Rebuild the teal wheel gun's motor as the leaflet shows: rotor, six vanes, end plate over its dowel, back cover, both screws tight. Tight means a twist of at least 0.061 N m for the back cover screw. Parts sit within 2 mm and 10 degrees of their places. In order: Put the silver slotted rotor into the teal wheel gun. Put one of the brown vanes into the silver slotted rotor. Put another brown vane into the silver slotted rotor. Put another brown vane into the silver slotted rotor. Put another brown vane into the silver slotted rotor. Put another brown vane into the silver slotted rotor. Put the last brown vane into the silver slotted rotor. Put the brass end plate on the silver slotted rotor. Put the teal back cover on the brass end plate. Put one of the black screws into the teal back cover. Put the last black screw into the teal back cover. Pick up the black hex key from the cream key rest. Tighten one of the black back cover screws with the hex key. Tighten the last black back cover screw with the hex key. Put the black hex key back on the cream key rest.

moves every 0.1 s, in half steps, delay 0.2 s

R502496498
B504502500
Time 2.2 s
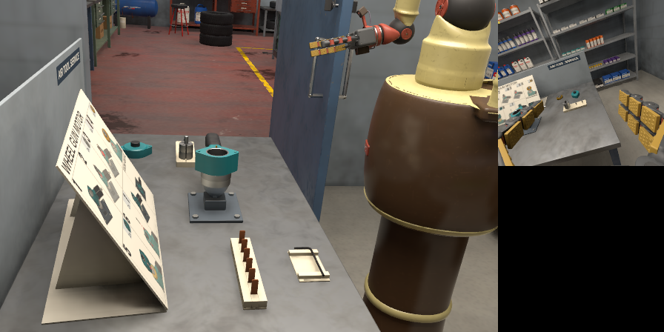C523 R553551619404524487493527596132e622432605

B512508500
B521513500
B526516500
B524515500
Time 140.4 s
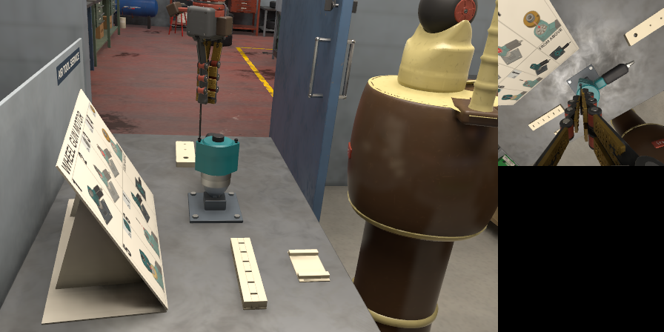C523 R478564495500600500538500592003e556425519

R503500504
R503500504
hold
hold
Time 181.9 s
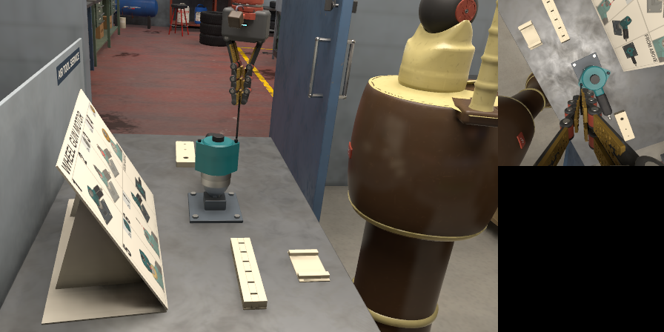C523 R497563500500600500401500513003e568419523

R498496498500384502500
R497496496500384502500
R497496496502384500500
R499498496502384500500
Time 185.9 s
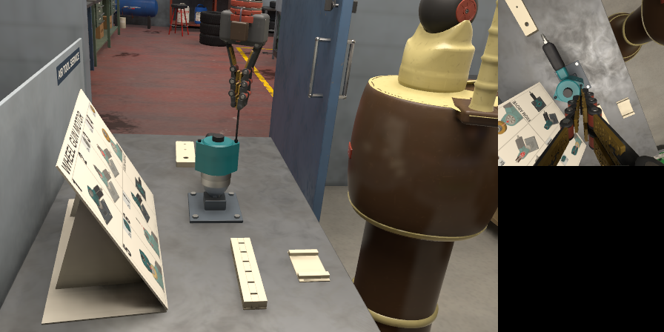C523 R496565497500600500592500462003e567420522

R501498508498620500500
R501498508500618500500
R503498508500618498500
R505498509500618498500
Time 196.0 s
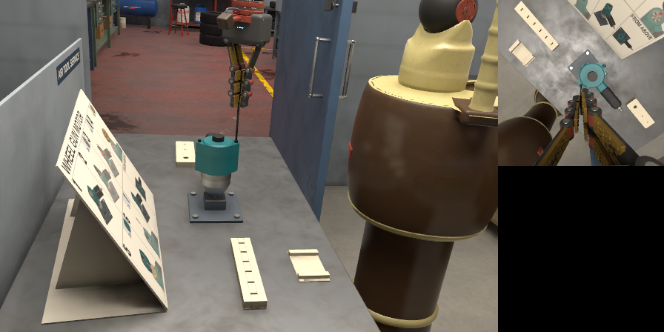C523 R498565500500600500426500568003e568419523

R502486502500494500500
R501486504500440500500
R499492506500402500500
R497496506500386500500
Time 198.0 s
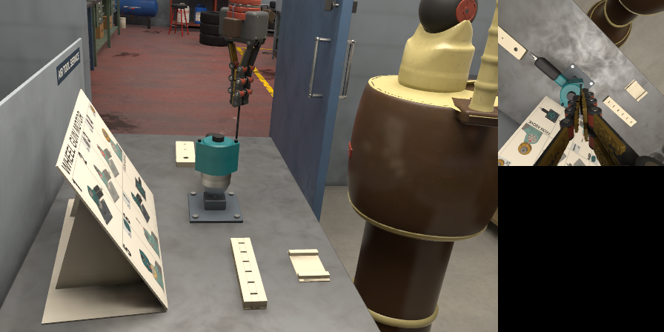C523 R496564497500600500586500448003e567419522

R510496503500382502500
R508496503500384502500
R507496505500384500500
R507496507502384500500
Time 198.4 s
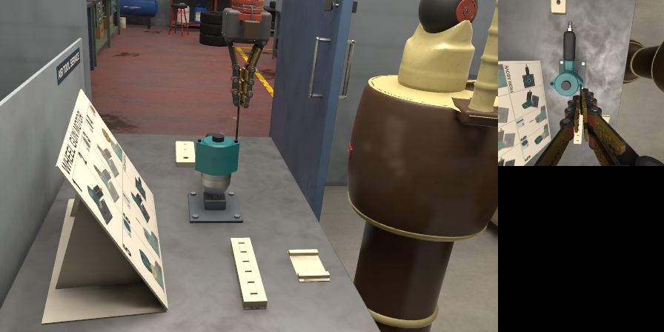C523 R497564497500600500594500533003e568419522

R507498507500392500500
R505498503500432500500
R503496504500476500500
R502496502
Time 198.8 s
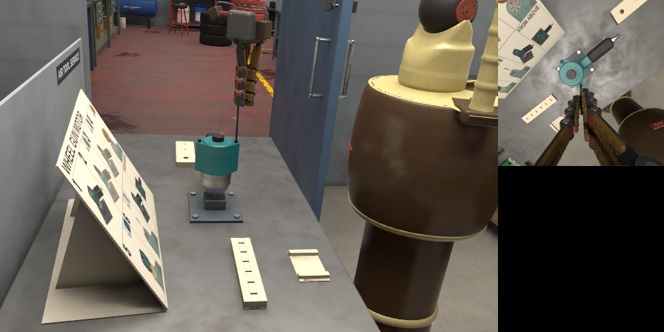C523 R498564498500600500541500591003e569419522

hold
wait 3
R503498504
R503500504
R502500502500498500500
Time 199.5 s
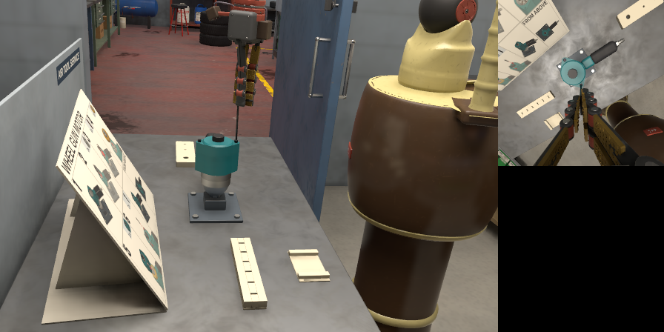C523 R498564498500600500538500593003e569419522

R502500502
R504500501
hold
hold
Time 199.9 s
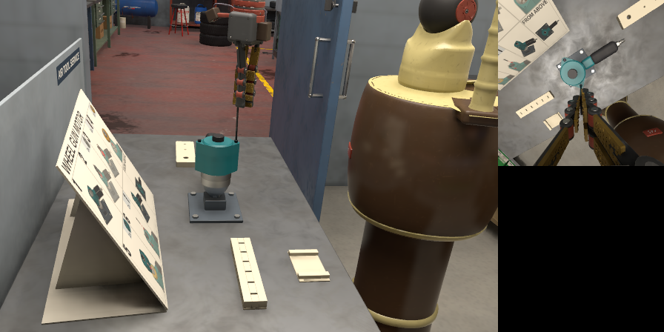C523 R498565498500600500537500593003e568419522

hold
R502498500500548500500
R500498498498596500500
R498498498498614500500
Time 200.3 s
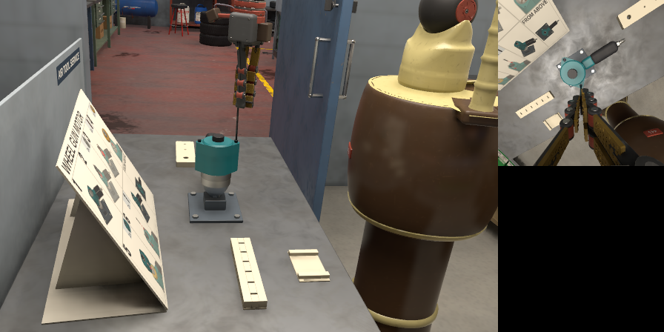C523 R498565498500600500541500591003e569419522

R498498498500616500500
R496498501500616500500
R496498501498614500500
R496498503498614500500
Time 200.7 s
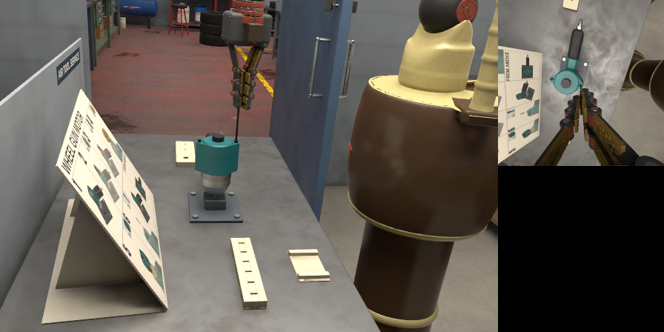C523 R497565497500600501598500519003e568420521

R497498505498614500500
R497498506500616500500
R499498506500616500500
R499498508500614500500
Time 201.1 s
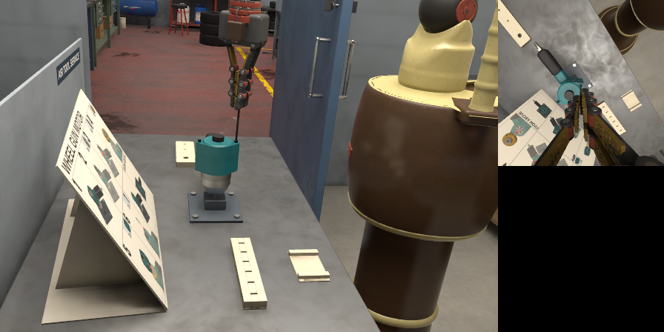C523 R495565497500600500578500438003e567420522

R501498508498614500500
R503498508498616500500
R503498508500614500500
R505498507500614500500
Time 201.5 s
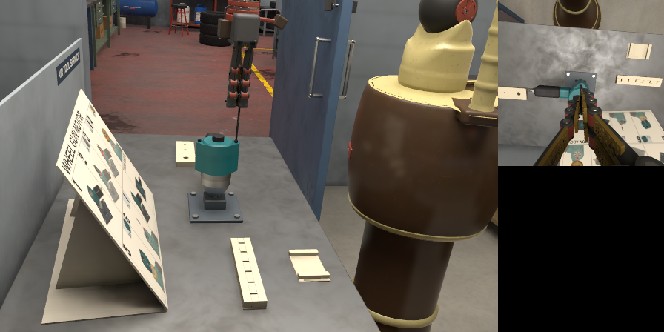C523 R495565499500600500514500401003e566420522

R505498507500616498500
R507498507500616500500
R509496507500604500500
R506490503
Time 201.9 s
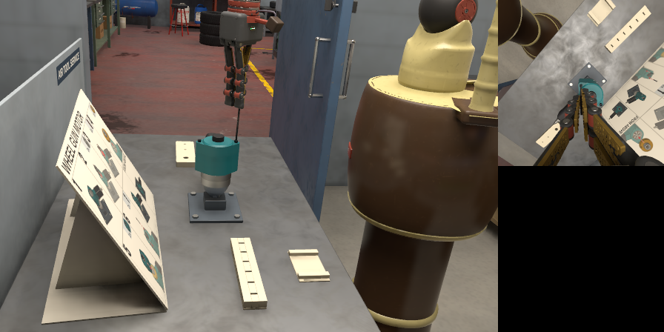C523 R495565500500600500426501433003e567420523

R502486502500496500500
R500486500500446500500
R498492498500412498500
R498496498500398500500
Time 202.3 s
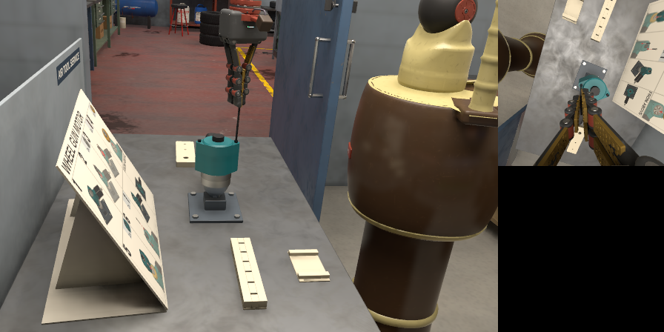C523 R496564500500600500417500444003e568419523

R499498496500396500500
R501498496500396500500
R503496495500394500500
R504496497500394500500
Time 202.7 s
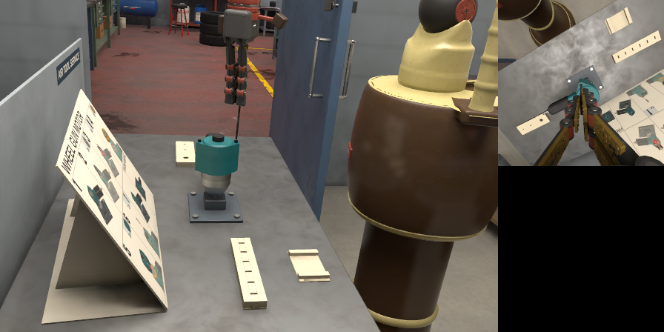C523 R495564499500600500479500402003e567420523

R506498497500396502500
R506498497500396502500
R506496499502396500500
R506496499502396500500
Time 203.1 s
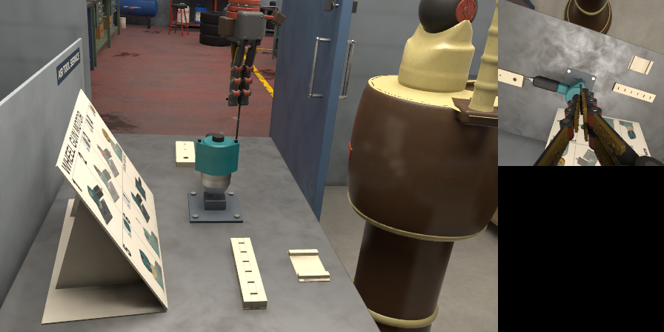C523 R495564498500600500554500416003e567420522

R508498499500394500500
R508498501500394500500
R508496503500396500500
R508496503500396500500
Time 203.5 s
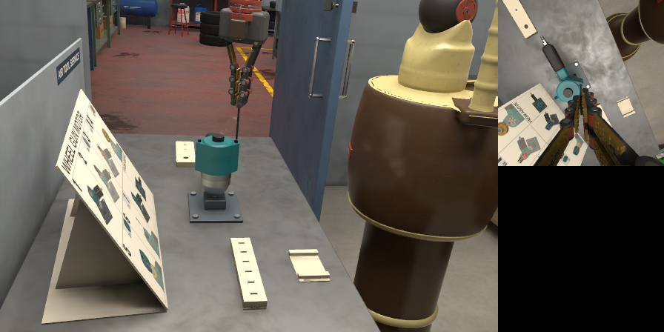C523 R496564497500600500598500480003e568419522

R508498503500402502500
R505496503500438502500
R502496502
R502496502
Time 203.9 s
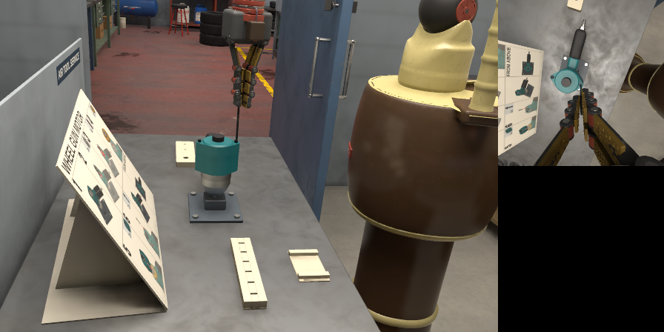C523 R497564497500600500585500552003e569419522

R502498502500500500500
hold
hold
hold
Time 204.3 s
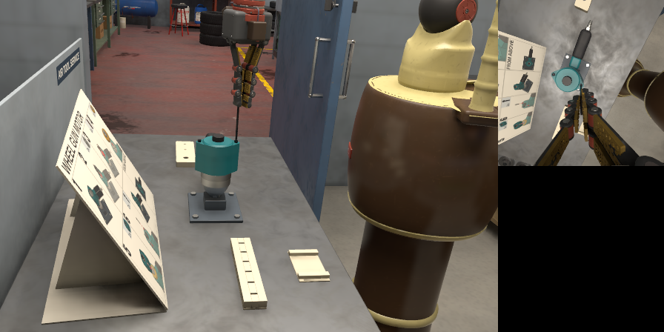C523 R497564497500600500585500553003e569419522

hold
R503498504
R502500502
R502502502
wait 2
R502498502
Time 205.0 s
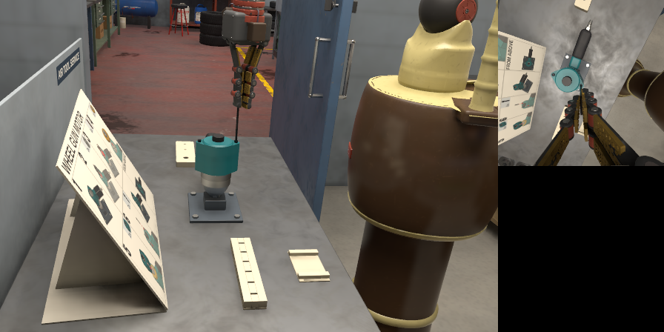C523 R497565497500600500585500553003e568419522

hold
hold
R500496502500534500500
R498496502498568500500
R498498502498580500500
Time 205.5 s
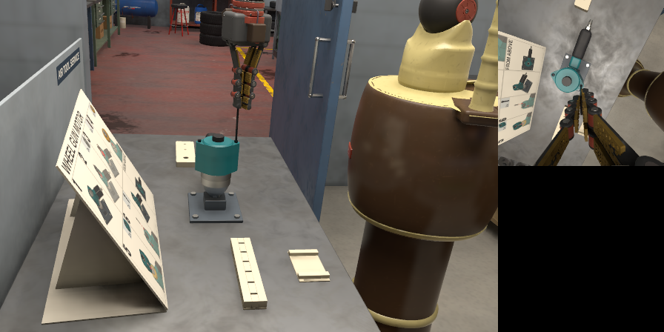C523 R497565497500600500586500551003e568420522

R498498502500576500500
R500498502500562500500
R500498502500548500500
R500498502500540500500
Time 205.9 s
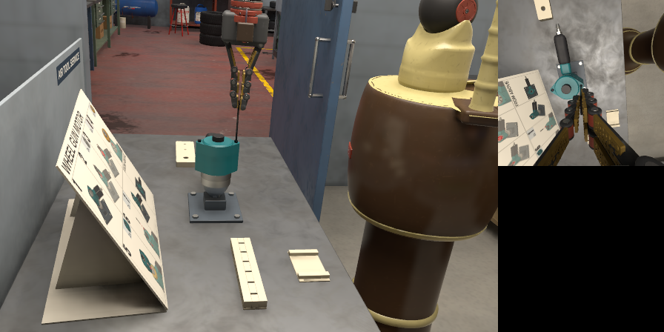C523 R496565497500600500600500496003e567420522

R501498504500538500500
R503498504500540502500
R503498504498540502500
R503498504500540500500
